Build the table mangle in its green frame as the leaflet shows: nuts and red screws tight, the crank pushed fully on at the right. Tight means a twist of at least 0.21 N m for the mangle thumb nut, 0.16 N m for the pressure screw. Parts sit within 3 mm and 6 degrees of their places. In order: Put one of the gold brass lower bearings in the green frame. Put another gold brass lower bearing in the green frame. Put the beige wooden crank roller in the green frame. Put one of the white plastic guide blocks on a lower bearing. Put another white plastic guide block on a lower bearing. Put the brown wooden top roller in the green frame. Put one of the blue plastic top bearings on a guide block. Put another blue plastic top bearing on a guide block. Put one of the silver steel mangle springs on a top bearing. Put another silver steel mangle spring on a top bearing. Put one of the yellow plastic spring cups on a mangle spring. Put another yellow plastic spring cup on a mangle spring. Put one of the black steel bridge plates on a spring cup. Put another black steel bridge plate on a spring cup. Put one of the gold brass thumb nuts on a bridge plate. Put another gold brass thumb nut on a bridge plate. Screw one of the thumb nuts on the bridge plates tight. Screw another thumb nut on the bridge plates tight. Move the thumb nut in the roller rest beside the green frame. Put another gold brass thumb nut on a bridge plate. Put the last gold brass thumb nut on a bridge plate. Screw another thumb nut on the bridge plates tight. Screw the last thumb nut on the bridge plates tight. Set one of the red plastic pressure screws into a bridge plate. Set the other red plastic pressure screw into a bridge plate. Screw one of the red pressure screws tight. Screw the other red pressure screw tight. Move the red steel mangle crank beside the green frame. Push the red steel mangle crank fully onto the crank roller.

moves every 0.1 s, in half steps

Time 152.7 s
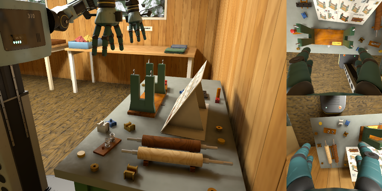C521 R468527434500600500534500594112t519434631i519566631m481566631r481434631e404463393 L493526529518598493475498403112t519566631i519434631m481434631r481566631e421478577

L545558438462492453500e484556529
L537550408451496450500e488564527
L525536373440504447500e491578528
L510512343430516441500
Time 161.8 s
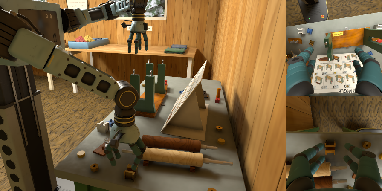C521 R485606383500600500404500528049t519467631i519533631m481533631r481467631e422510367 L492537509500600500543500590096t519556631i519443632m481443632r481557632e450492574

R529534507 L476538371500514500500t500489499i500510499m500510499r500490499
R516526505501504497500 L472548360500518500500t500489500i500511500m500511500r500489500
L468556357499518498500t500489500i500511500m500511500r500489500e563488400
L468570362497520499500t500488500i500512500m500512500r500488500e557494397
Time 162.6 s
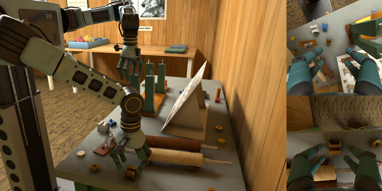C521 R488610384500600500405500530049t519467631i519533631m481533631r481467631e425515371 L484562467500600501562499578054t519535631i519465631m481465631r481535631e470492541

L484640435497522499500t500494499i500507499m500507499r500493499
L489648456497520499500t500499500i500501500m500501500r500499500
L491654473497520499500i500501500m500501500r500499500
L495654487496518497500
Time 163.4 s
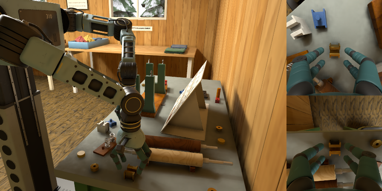C521 R488610384500600500405500530049t519467631i519533631m481533631r481467631e425515371 L483608458499600501575500566049t519533631i519467631m481467631r481533631e472515524

hold
L499510503
hold
hold
hold
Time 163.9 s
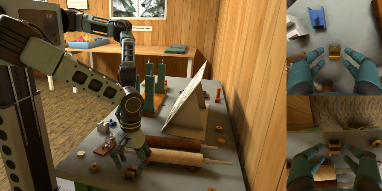C521 R488610384500600500405500530049t519467631i519533631m481533631r481467631e425515371 L483610458500600501575500566049t519533631i519467631m481467631r481533631e472517523

hold
hold
R497500499 L500500500
hold
hold
R497502499
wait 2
R497514502 L498514501
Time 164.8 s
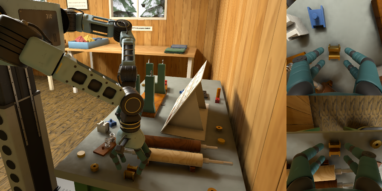C521 R488610384500600500405500530049t519467631i519533631m481533631r481467631e424515371 L483610458500600501575500566049t519533631i519467631m481467631r481533631e472517523

R497524504499500498500 L498528501499500498500
R497532504 L498534501
R497528504 L498530501
R497520502 L498520501
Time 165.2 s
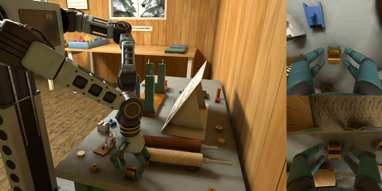C521 R488614384500600500405500530049t519467631i519533631m481533631r481467631e425517372 L483614458500600500575500566049t519533631i519467631m481467631r481533631e471519522

hold
hold
hold
hold
Rt500512500i500488500m500488500r500512500 Lt500488500i500512500m500512500r500488500
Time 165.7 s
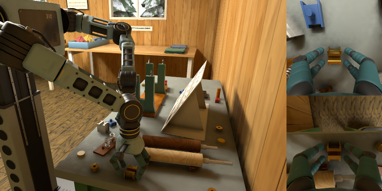C521 R488615384501600500405501530049t519467631i519533631m481533631r481467631e425518372 L483615458500600500575500566049t519533631i519467631m481467631r481533631e471520522

hold
Rt500508500i500492500m500492500r500508500 Lt500489500i500511500m500511500r500488500
Rt500507498i500487497m500487497r500513497 Lt500492498i500513497m500513497r500487497
Rt500516494i500474489m500474489r500526489 Lt500485494i500523491m500523491r500478491
Rt500524489i500463481m500464481r500536481 Lt500484494i500525490m500525490r500476490
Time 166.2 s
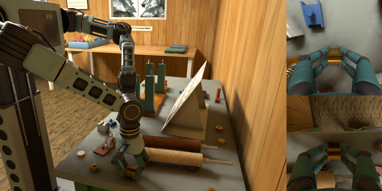C521 R488615384500600500405500530028t519478630i519522631m481522631r481478631e425518372 L483616458500600500575500566028t519522631i519477631m481478631r481522631e471520522

R498490501t500522491i500466483m500467483r500534483 L500484500500502500500t500486495i500523491m500522491r500479492
R499470503t500520492i500468484m500468484r500532484 L500456500500504500500m500522491r500479492
R495446503500494500500t500519492 L500424500500522500500m500523491
R488426507500484500500m500469484r500531485 L500398500500550500500i500523490
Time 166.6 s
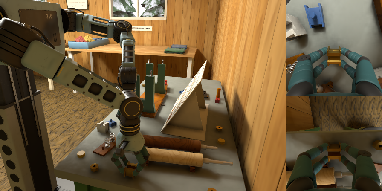C521 R488612384501600500405501530027t519479630i519522631m481522631r481479630e424515371 L483610458500600500578500563027t519521631i519478631m481478631r481522631e472517524

R475412509501474502500i500469485m500469485 L500388500501578502500
R463402516501464502500t500519493 L501386497501596502500
R453398519501456502500r500530486 L502392499501602502500
R448396522500450500500 L502396499500604500500t500486495i500524490m500524490r500478491
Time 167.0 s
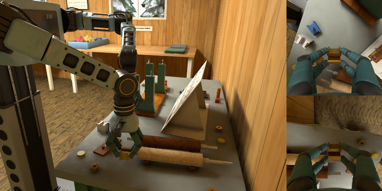C521 R483596387500600500401500512027t519479630i519522631m481522630r481479630e419504364 L484591458500600500598500519027t519522631i519478631m481478631r481522631e473507528

R445396524500446500500 L500402500500606500500
R443398525499444503500e456438470 L500406500500606500500r500477491
R442398523499444503500 L500406500501606502500t500485495
R442400523499444503500 L500406500501604502500i500525490
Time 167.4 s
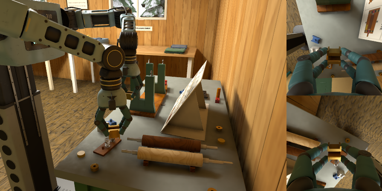C521 R475581390501600500401501484027t519479630i519522631m481522630r481478630e411494358 L484576458500600500594500465027t519522630i519478631m481478631r481522631e472500531

R442398523501444502500 L500406500500604500500r500477490e494458510
R442400523501446502500 L500404500500604500500e494460506
R443400525501448502500 L500400500500604500500e493460504
R443402525499454503500 L500396500500604500500e492460502
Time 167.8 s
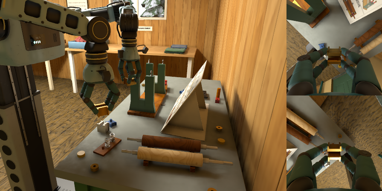C521 R465561394501600500413501451027t519479630i519522631m481522630r481478630e402487353 L484558458500600500550500414027t519522630i519478631m481478631r481522631e471493532

R448412522499460503500 L502396499500596500500
R457426517499470503500 L500402500500582500500
R468448513499480503500 L500426500500560500500
L500456500500534500500
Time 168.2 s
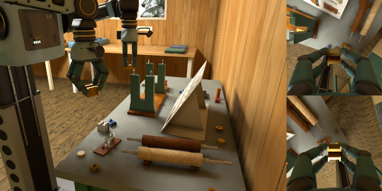C521 R458549397501600500423500436027t519479630i519522631m481522630r481478630e396483352 L485543458500600500506500400027t519522630i519478631m481478631r481522631e470487533

hold
R497498502501498502500 L498496501
hold
hold
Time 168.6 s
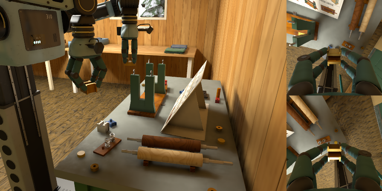C521 R457547398500600500425500433027t519479630i519522631m481522630r481478630e396483352 L485539457500600500496500400027t519522630i519478631m481478631r481522631e470486532

hold
hold
B500502500
B499506498
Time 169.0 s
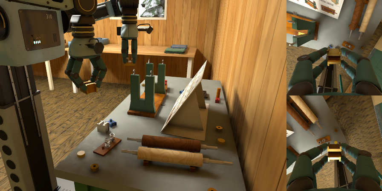C521 R457547398500600500425500433027t519479630i519522631m481522630r481478630e396483352 L485539458500600500496500400027t519522630i519478631m481478631r481522631e470486533

B498513496
B497521495
B497528493
B496535491
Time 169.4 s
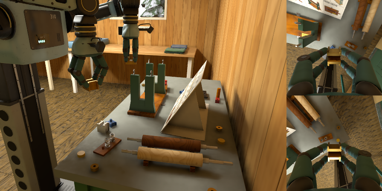C521 R457547406500600500424500435027t519479630i519522631m481522630r481478630e396483360 L486539465500600500495500400027t519522630i519478631m481478631r481522631e472486539

B495541489
B494547488
B494552487
B493556486
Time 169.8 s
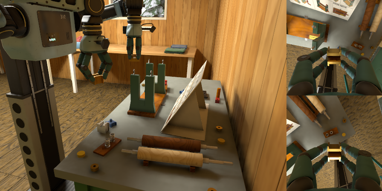C521 R458547423500600500422500437027t519479630i519522631m481522630r481478630e395483378 L489539481500600500491500400027t519522630i519478631m481478631r481522631e478486555

B492561484
B492565483
B492568482
B492569482
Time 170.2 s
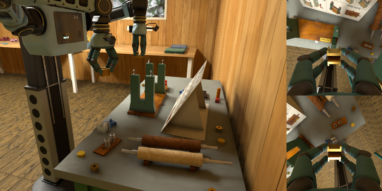C521 R461547448499600500419499441027t519479630i519522631m481522630r481478630e395483403 L495540504500600500486499401027t519522630i519478631m481478631r481522631e487486576

B492571482
B492572482
B491572481
B491571481
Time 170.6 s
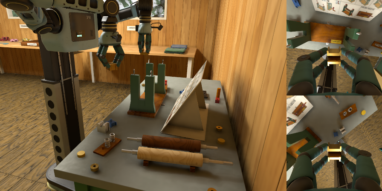C521 R465547472500600500416500446027t519479630i519522631m481522630r481478630e396483432 L502539526500600500481500402027t519522630i519478631m481478631r481522631e498486598

Lm500525489r500477491 B492569482
B492567483
B492564483
B493560484
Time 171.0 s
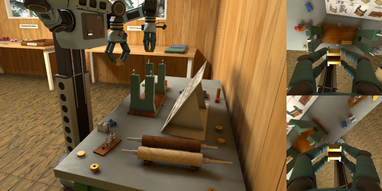C521 R469547495500600500413500450027t519479630i519522631m481522630r481478630e399484459 L509539547500600500476500403027t519522630i519478631m481478631r481522631e509486619

Rt500518493 B493555486
B494551487
B495546488
B496540490
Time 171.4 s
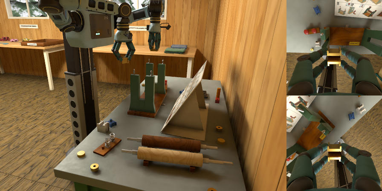C521 R475547511499600500411499454027t519479630i519522631m481522630r481478630e404483479 L517540562499600500472500404027t519522630i519478631m481478631r481522631e519486637

B496533492
B496526494
B497519495
B499512497
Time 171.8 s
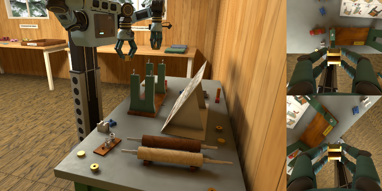C521 R477547520500600500411500455027t519479630i519522631m481522630r481478630e406483490 L520539570500600500470500404027t519522630i519478631m481478631r481522631e525486646

hold
hold
hold
hold
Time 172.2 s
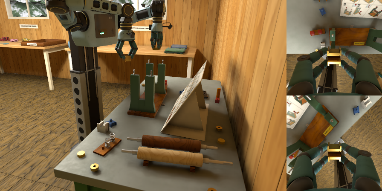C521 R477547520500600500411500455027t519479630i519522631m481522630r481478630e406483491 L520540570500600500470500405027t519522631i519478631m481478631r481522631e525486647

hold
hold
hold
hold
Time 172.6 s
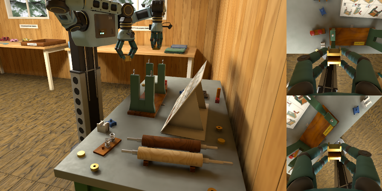C521 R477547520500600500411500455027t519479630i519522631m481522630r481478630e406483491 L520540570500600500470500405027t519522631i519478631m481478631r481522631e525486646

hold
hold
L497520506
L497544511
L498570513
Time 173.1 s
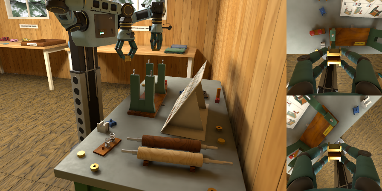C521 R477547520500600500411500455027t519479630i519522631m481522630r481478630e406483491 L520543570500600500470500405027t519522630i519478631m481478631r481522631e526488647

L498582513500498500500
L499578510
L498566508
L496540505
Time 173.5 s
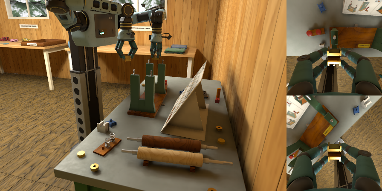C521 R477547520500600500411500455027t519479630i519522631m481522630r481478630e406483491 L520556572500600500471500404027t519522631i519478631m481478631r481522631e527493648

L497518504
hold
hold
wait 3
L497496502
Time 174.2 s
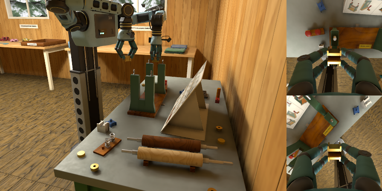C521 R477547520500600500411500455027t519479630i519522631m481522630r481478630e406483491 L520558572500600500471500404027t519522630i519478631m481478631r481522631e527494648

hold
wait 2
L499506503
L501514502500502500500
L501524502
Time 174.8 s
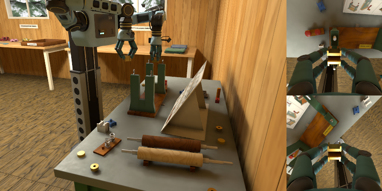C521 R477547520500600500411500455027t519479630i519522631m481522630r481478630e406483491 L520560572500600500471500404027t519522631i519478631m481478631r481522631e527495647

L498528501
L498542501
Rt500517494i500469484 L498554501
L499562503
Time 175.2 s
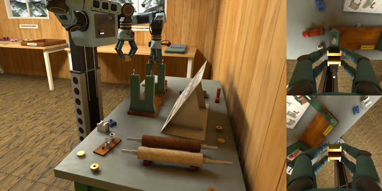C521 R477547520500600500411500455027t519479630i519522631m481522630r481478630e406483491 L520566571500600501470500405027t519522631i519478631m481478631r481522631e528498646

L499558503
L499540503
hold
hold
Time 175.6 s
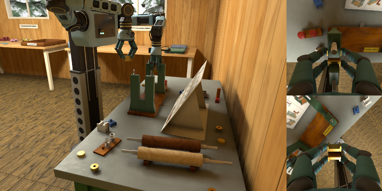C521 R477547520500600500411500455027t519479630i519522630m481522630r481478630e406483491 L520574572500600501470500405027t519522630i519478631m481478631r481522631e528502646

hold
hold
Lt500511500i500489500m500507502r500493502
Lt500518499i500488500
Lt500520498
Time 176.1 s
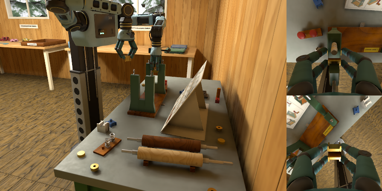C521 R477547520500600500411500455027t519479630i519522630m481522630r481478630e406483491 L520575572500600500470500405039t519529630i519474631m481478633r481523633e528502646

Lt500510500i500491500
Lt500496501i500499500
Lt500490501i500503500m500508500r500492500
hold
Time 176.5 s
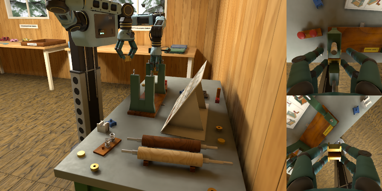C521 R477547520500600500411500455027t519479630i519522630m481522630r481478630e406483491 L520575572500600500470500405051t519534631i519467631m481477635r481523635e528502646

hold
hold
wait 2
L497496504496500489500
L495496503492500477500e499480503
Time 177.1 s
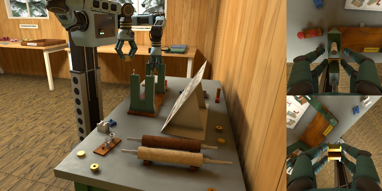C521 R477547520500600500411500455027t519479630i519522630m481522630r481478630e406483491 L520574572500600500470500405044t519530630i519470631m481477636r481523636e528501646

L491494505486500459500
L488494507483500445500
L485494506482500435500
L483494507479500429500
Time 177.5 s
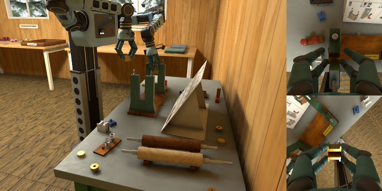C521 R477547520500600500411500455027t519479630i519522630m481522630r481478630e406483491 L519574572529595491471500404044t519530630i519470631m481478636r481523636e527497645

L481496506477500426500
L481496506477500426500
L481498506477500430500
L483500507481500437500
